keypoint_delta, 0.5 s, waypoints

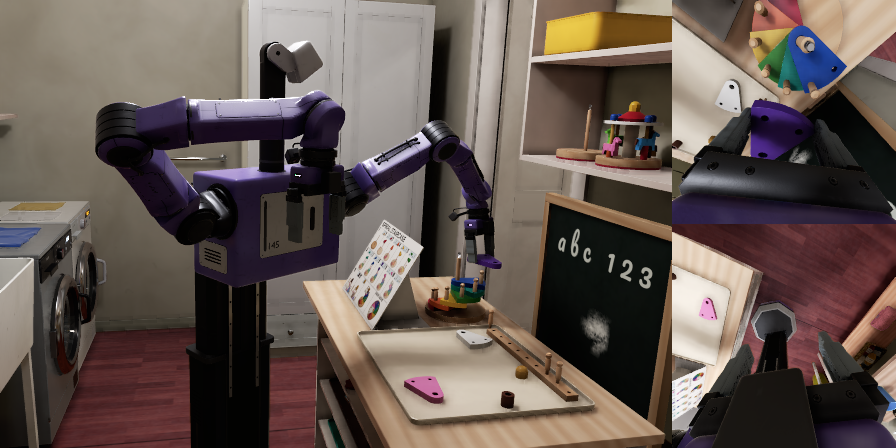R -29 247 1102, 0 100 0, -69 0 -72, 94. L 479 486 1876, 12 98 -13, 74 -1 67, 82. Base. Camera 1505, 1 21 98, 100 -3 0

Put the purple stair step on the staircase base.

R500500500 L517463579485501415453501565 B500500500
